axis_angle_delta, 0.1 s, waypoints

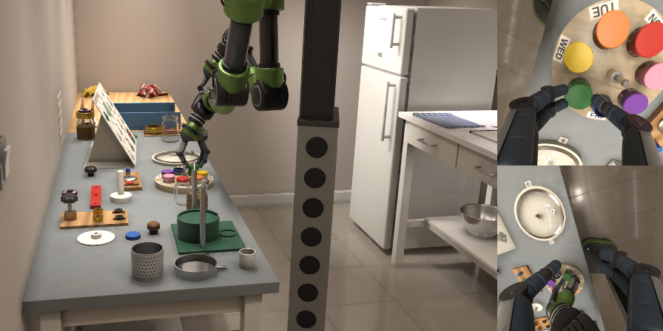R 277 -417 262, 0 0 -100, -98 -18 0, 56, tips 0 -37 145, 12 36 147, -12 36 146. L 319 -224 62, 0 0 -100, 77 64 0, 32, tips 0 25 144, 12 -25 146, -12 -24 146. Base. Camera -129 1826 665, 12 -95 -28, -99 -13 3

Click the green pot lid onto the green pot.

right position: 0.0 0.0 0.0; rotation: -0.64 -0.15 0.75 0.2; gripper: 5.5; thumb: 0.0 0.1 0.0; index: 0.0 0.0 0.0; middle: 0.0 0.0 0.1
left position: 0.0 -0.1 -1.0; rotation: -0.37 0.14 0.92 0.4; gripper: 1.8; thumb: 0.0 -2.2 -0.8; index: 0.0 2.0 -0.7; middle: 0.0 1.7 -0.5
base: 0.0 0.0 0.0
